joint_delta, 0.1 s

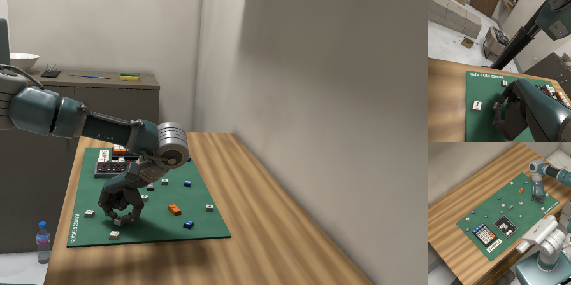R joints 85 47 -102 63 118 -102 -139, 507 -312 14, -1 -1 -100, -90 44 0, 4, tips 18 32 107, 18 60 108, 7 44 71, -9 40 63, -21 39 56. Torso joints 648. Base. Camera 634 -1065 463, 8 95 -32, 99 -5 9

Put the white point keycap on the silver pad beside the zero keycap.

R507520514534520512566496t500504498i501496498m500500498r500500498l500500498 B500500500
